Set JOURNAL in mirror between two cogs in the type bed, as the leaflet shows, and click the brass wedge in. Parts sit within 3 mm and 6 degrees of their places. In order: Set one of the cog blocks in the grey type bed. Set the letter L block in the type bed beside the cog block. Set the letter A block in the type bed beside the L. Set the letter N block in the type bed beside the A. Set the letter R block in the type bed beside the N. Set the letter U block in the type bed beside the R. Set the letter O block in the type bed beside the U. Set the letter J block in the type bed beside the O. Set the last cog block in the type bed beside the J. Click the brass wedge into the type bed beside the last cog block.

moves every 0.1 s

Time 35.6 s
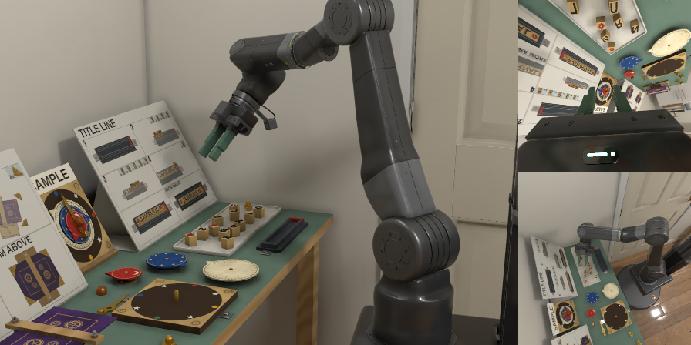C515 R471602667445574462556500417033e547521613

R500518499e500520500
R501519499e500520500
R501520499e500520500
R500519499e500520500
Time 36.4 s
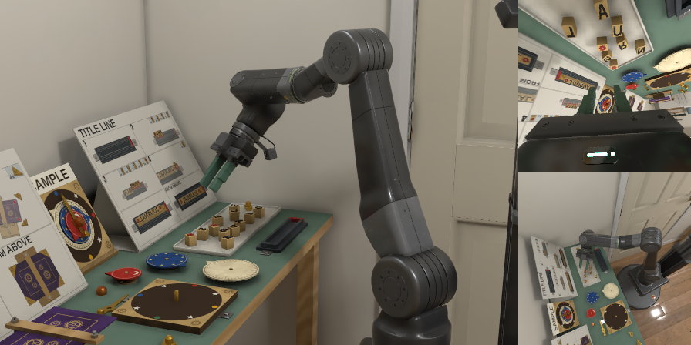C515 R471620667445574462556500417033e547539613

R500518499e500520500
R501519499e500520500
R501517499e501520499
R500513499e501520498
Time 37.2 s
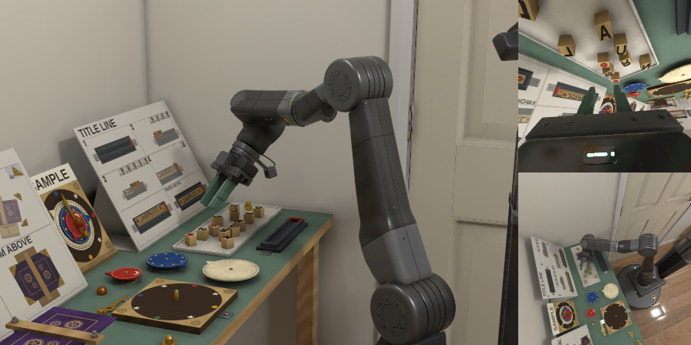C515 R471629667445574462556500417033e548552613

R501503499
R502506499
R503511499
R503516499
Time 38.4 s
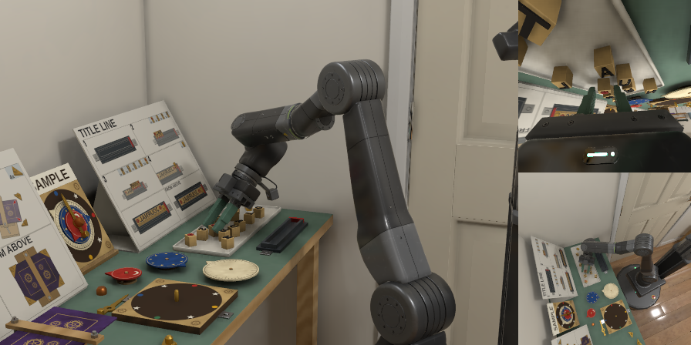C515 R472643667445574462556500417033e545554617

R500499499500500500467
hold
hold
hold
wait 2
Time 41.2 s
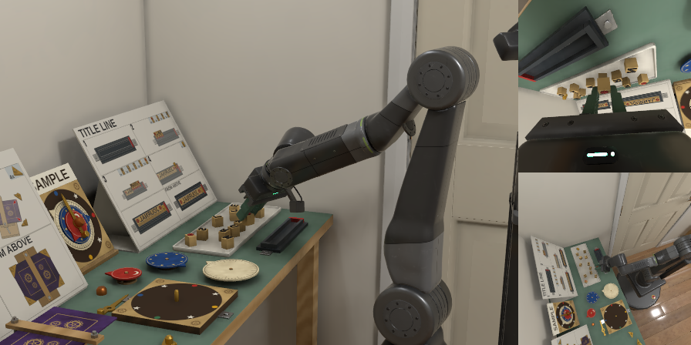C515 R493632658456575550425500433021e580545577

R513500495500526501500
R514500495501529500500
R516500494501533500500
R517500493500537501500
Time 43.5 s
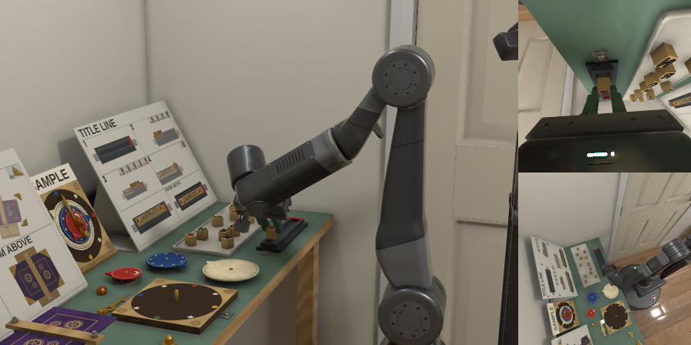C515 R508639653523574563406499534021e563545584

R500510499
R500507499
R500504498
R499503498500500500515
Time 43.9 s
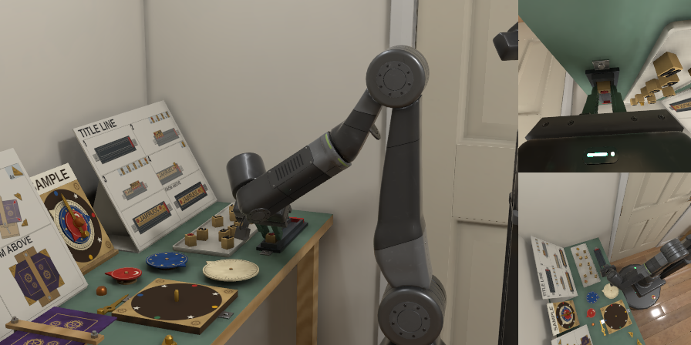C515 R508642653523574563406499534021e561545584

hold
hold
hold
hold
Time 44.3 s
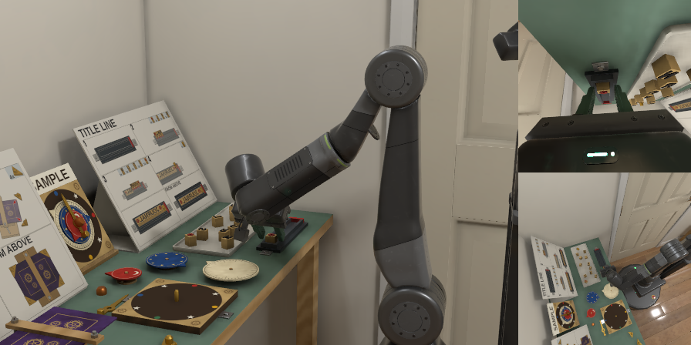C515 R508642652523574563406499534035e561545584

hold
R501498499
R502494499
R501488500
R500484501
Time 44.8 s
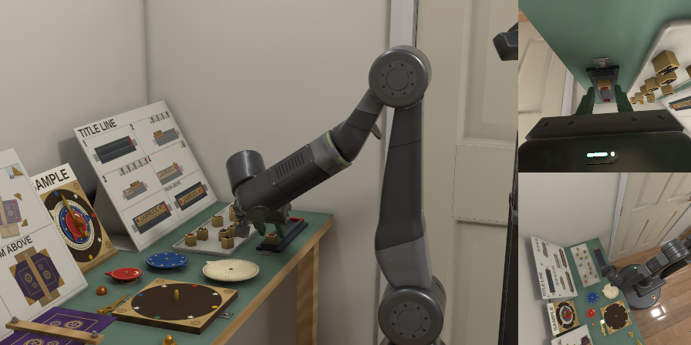C515 R508639652523574563406500534036e563545584

R497485503500498500500
R493488507500495500500
R482491518500486500500
R472494530500477500500
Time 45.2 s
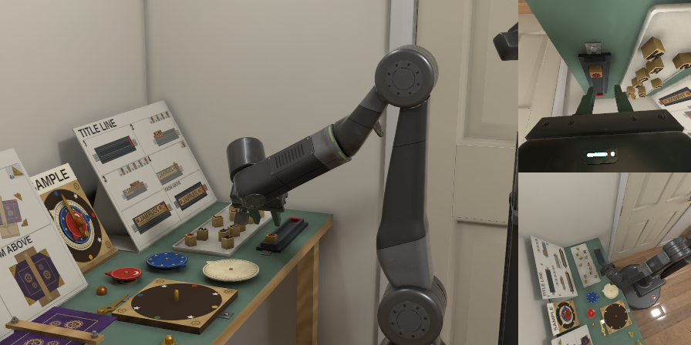C515 R504634656516574565403500524036e565544584

R464497539500471500500
R459499543501468500500
R459501543501467500500
R462501541500468500500
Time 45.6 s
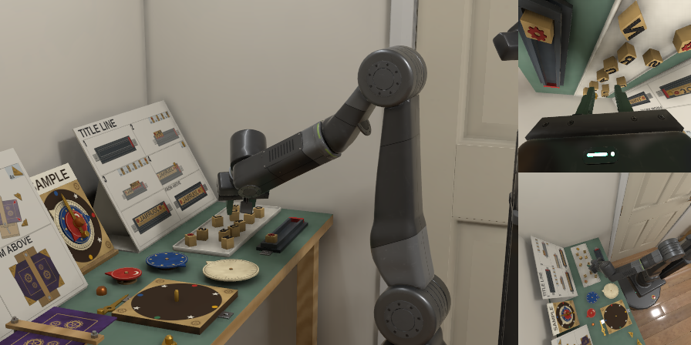C515 R487634674485575565403500478036e559545589

R468501534501474501500
R476501525501481501500
R486500514501488501500
R493500506500494501500
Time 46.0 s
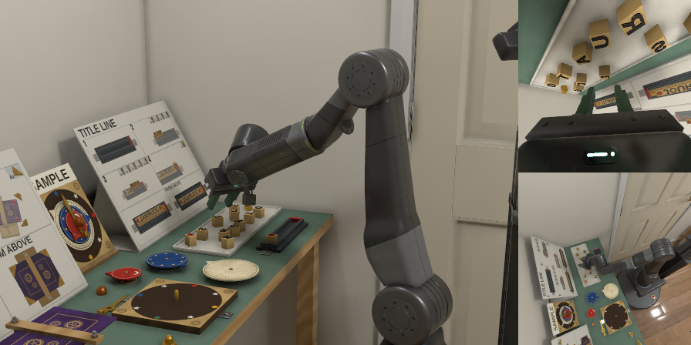C515 R476634686466574558414500449036e552547595

R498500502500498500500
hold
hold
hold
hold
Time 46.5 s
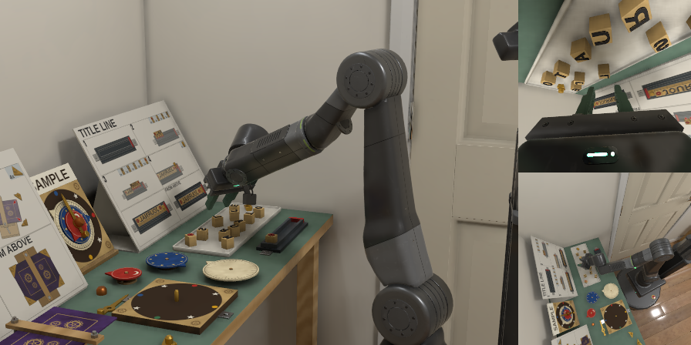C515 R475635687465574557415500448036e552547596

R500503498
R500507498
R500510498
R501513499
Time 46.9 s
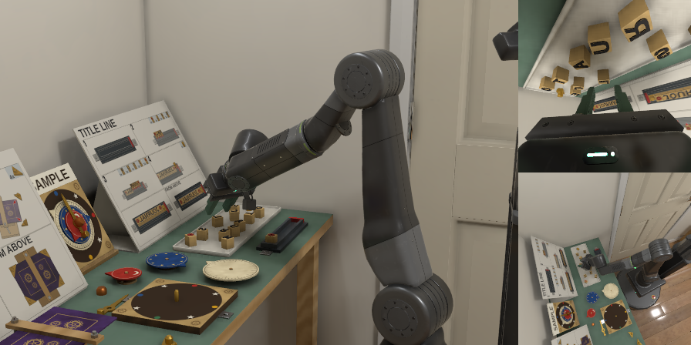C515 R475638686465574557415500448036e551548597

R500512500
R500510499
R501506499
R501503500
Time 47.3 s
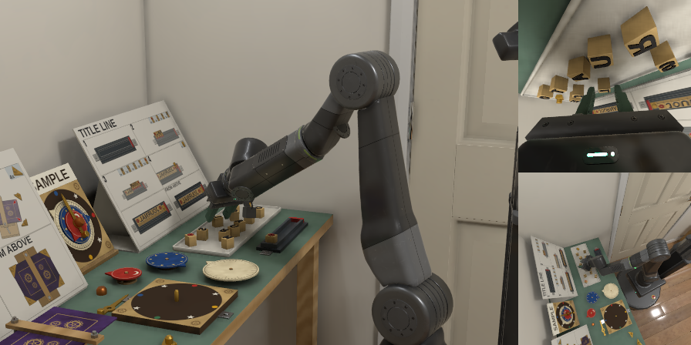C515 R475642686465574557415500448036e549548598

hold
hold
R500499499500499500464
hold
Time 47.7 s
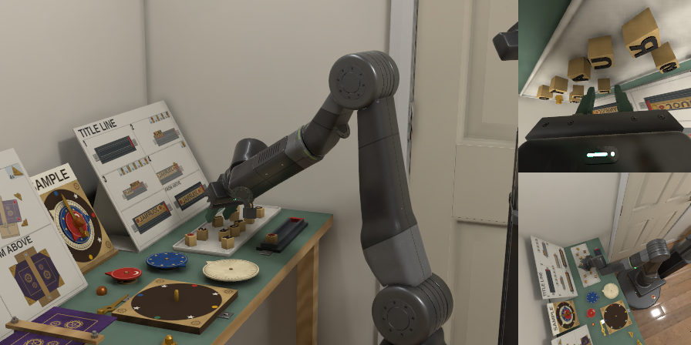C515 R475642686465574557415500447035e549548599

hold
hold
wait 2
R501496499
R501491499
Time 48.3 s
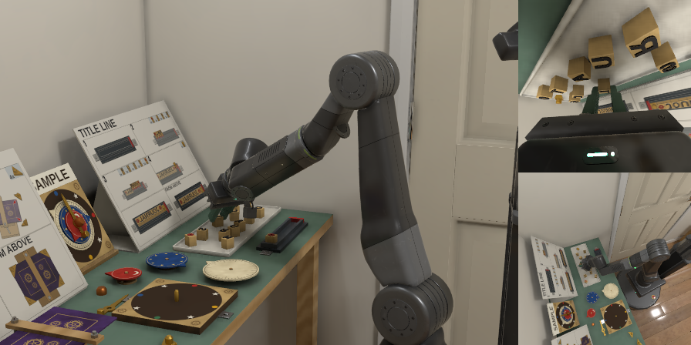C515 R475642686465574557415500447021e549548598

R500484499
R500480499
R502482498500498500500
R504486497500494500500
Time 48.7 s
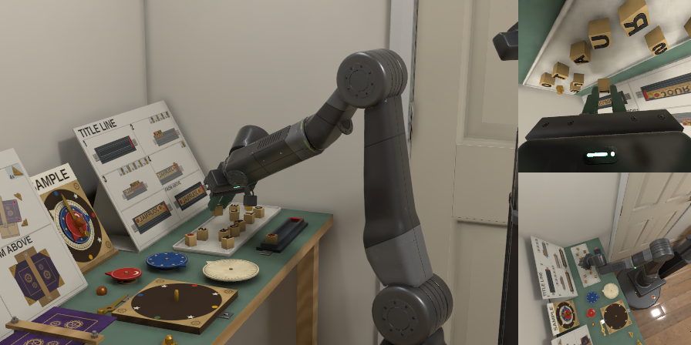C515 R475635686464574556416500446021e552547595

R508490494500487500500
R511494490500480500500
R513497488500477500500
R513498487500477499500
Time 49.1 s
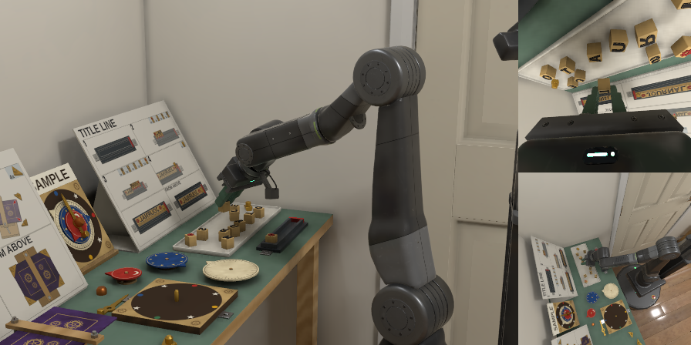C515 R480632682450574545433500426021e560545592

R512499487500476499500
R512500486500474500500
R514500484499471500500
R516499483500467499500
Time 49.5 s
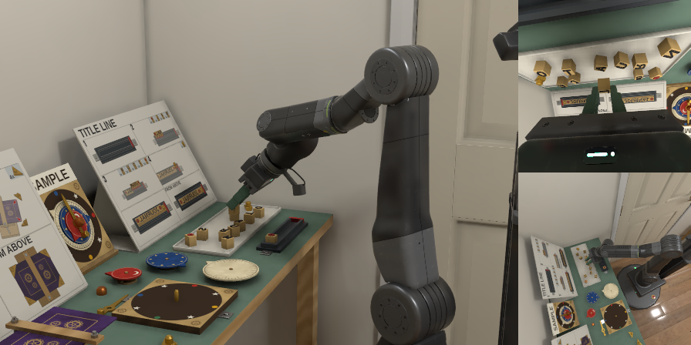C515 R486632676437574522467500406021e564545591

R518500481500463500500
R520501480499461500500
R520500480499460499500
R521501479500460499500
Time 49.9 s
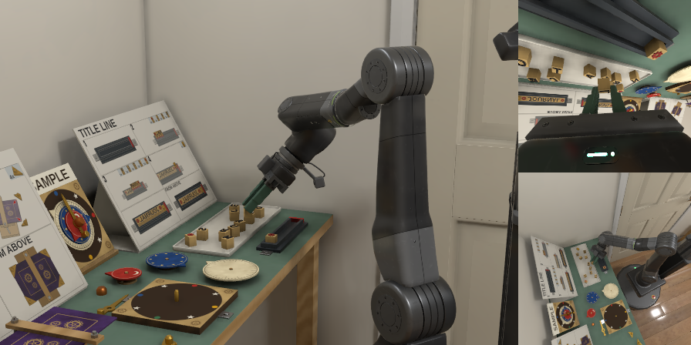C515 R494631668435574484524501403021e563546599

R521501479500460500500
R521501479499460499500
R520503480499462499500
R519506481500464499500
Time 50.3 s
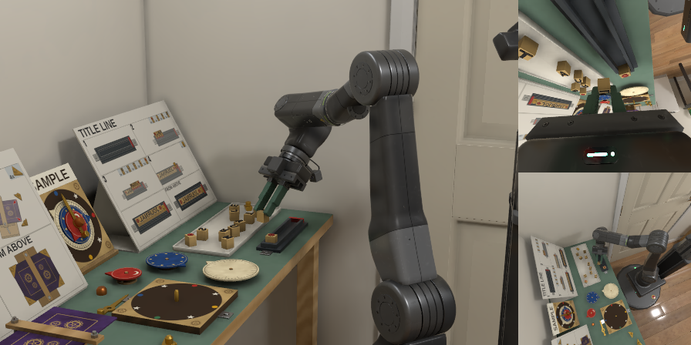C515 R503632659454574451574501433021e558549608

R516507484500470499500
R512506488500477499500
R508504492500485499500
R504503495500493499500
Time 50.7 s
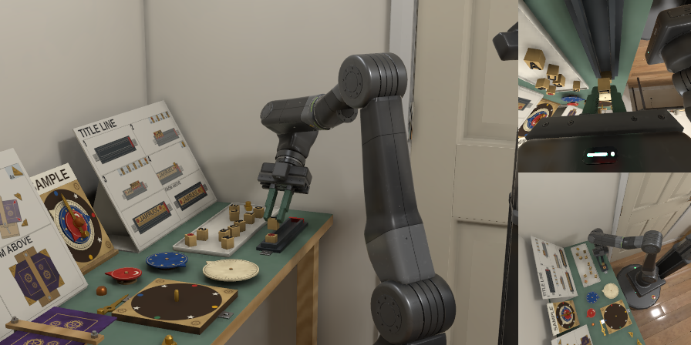C515 R508634654475574438593501464021e554550612

hold
R501500499
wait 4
R500499498
hold
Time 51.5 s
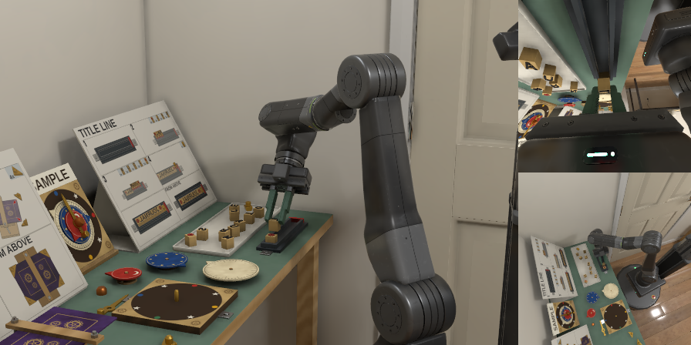C515 R509634654476574437594500465021e554550612

hold
hold
R500504498
R500508496
R500511497
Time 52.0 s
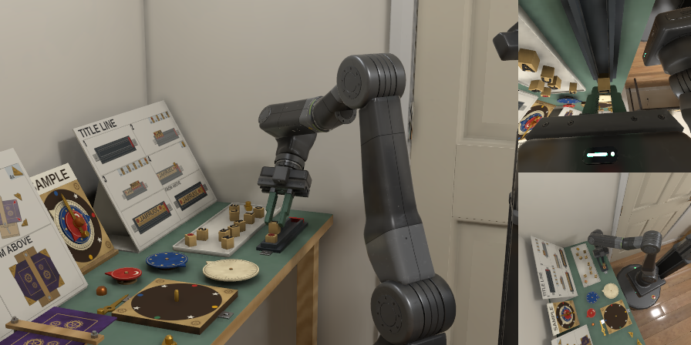C515 R509636653476574437594500465021e553550612

R500511499
R500509499
R500507498
R500505497
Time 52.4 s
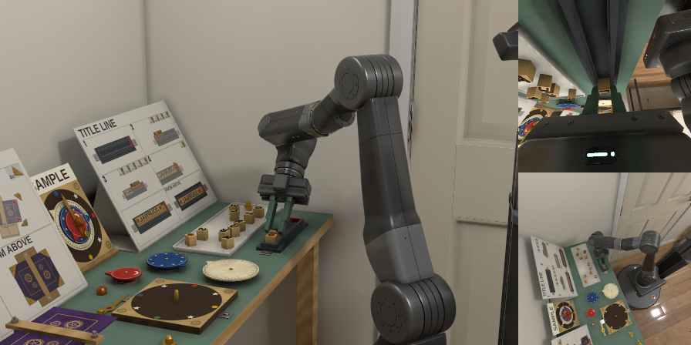C515 R508641653476574437594500465021e553551614

R500502497500499500515
hold
R500500498
hold
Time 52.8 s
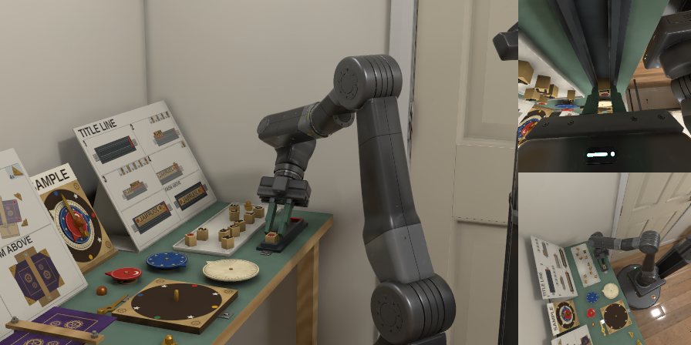C515 R508641653477574437594500466027e552551614

hold
hold
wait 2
R500496499500500500491
R500492499
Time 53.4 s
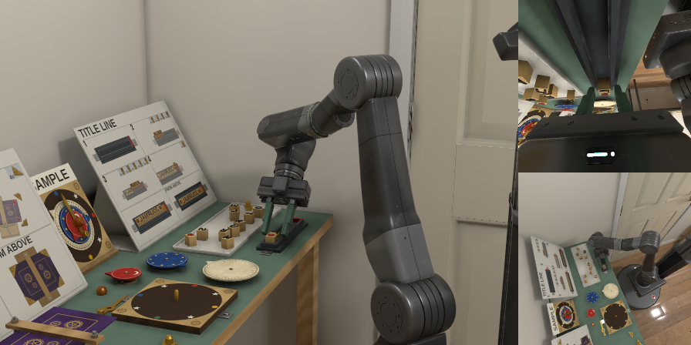C515 R508641652477574437594500466036e552551614

R500488499
R500485500501501500500
R499485501500503500500
R498487502500507500500
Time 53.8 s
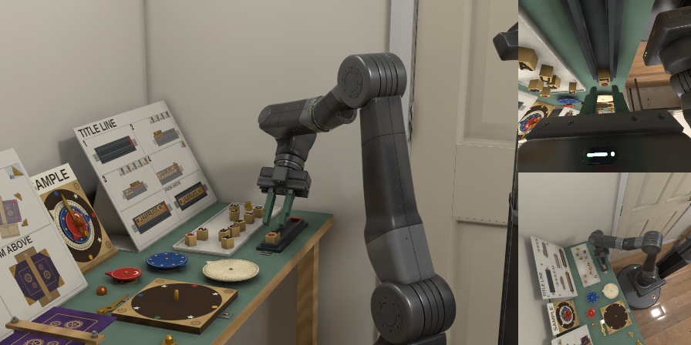C515 R508635653476574438593500464027e554550611

R494491506500516500500
R491494510500526500500
R489497514500534500500
R487499516500539501500
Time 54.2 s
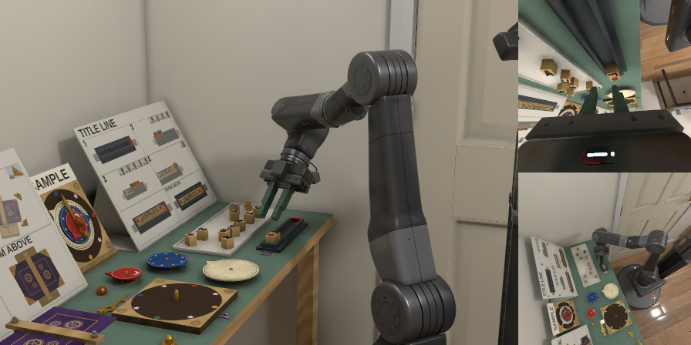C515 R504632657455574451574500432027e559548606

R486500517500540501500
R486499517501540500500
R486499517501541499500
R486499517500541500500
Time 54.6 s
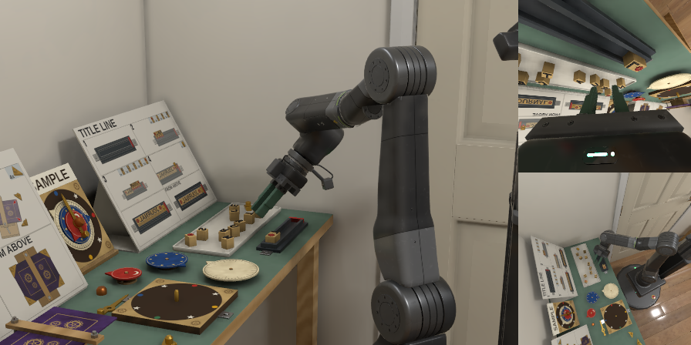C515 R498633665435574486521500402027e565545595

R485499518500540500500
R486500517501540500500
R488500514501535500500
R490500512501529500500
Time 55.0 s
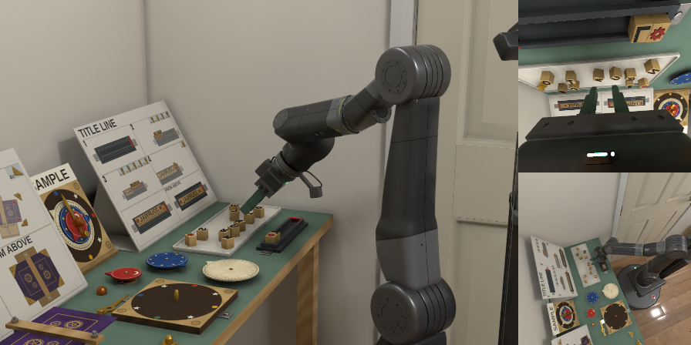C515 R492633673438574524463499407027e568544586

R491501511501526500500
R491502510501523500500
R492502508501519500500
R494501504501512500500
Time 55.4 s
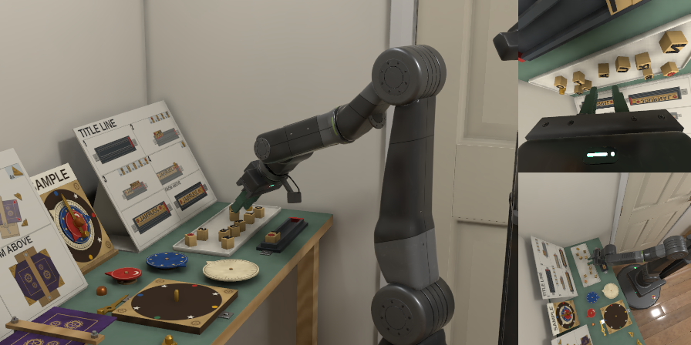C515 R488633677450574545433500426027e566545587

R497500501500505501500
R500500500500502501500
hold
hold
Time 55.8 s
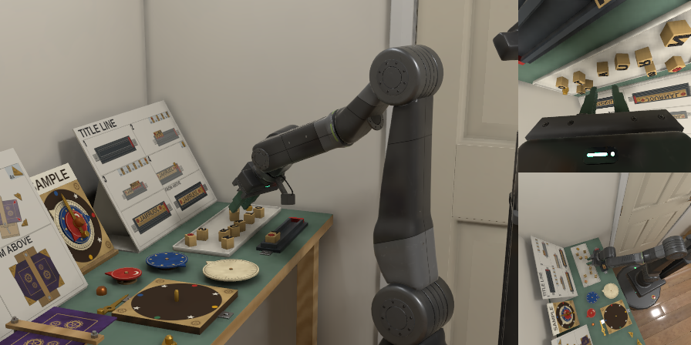C515 R488634678452574547429500429027e565545587

R500503500
R500507500
R500511500
R500514500
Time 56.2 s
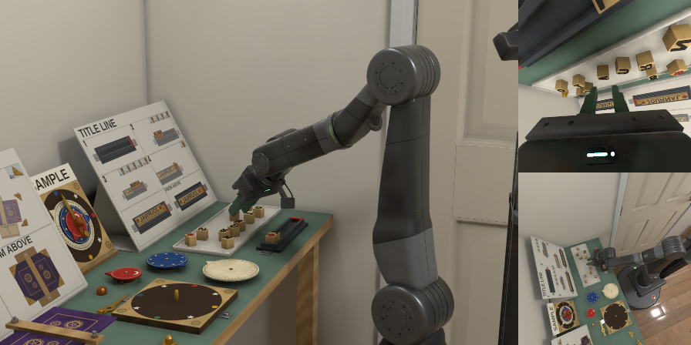C515 R488636678452574547429500429027e564545588

R500513500
R500510499
R500506499
R500503500
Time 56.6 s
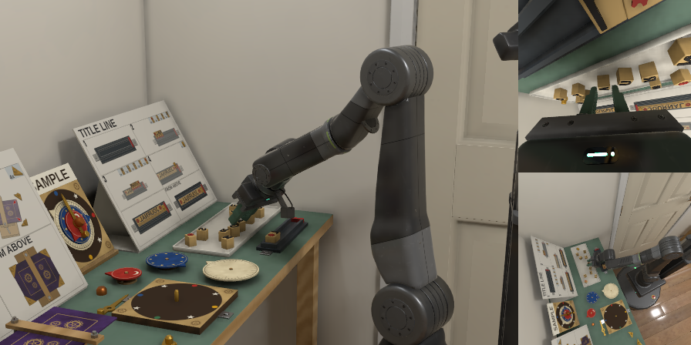C515 R487641678452574547429500429027e562545590

hold
hold
R501499499500500500473
hold
